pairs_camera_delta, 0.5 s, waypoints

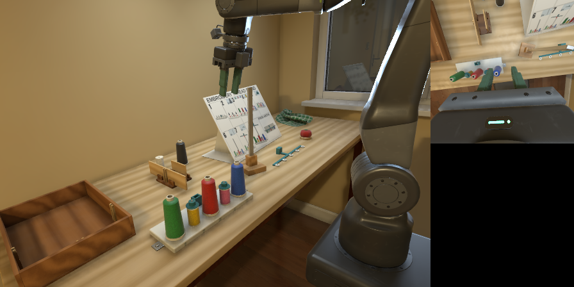R 41 -155 731, -9 87 48, 74 -26 62, 40. Base. Camera 419, -7 -94 -33

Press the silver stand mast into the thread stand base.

position x=+69 y=-83 z=+104 rotation rx=-0.7 ry=+15.1 rz=+3.4 | base forward=+0 left=+0 turn_left=+0.0
